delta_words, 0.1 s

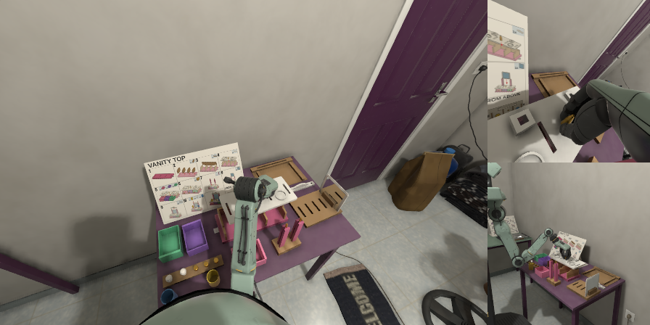R 70 650 473, -3 99 11, 64 -7 77, 5, tips 20 40 148, 32 65 150, 8 63 150, -14 52 67. Base. Head -23 43. Camera 805, 0 69 73, 100 0 0

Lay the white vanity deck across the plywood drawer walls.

R left 25 down 10 near 24 tipleft 1 close 5t500513496i498492497m500494498r500500500 B500500500 E500500
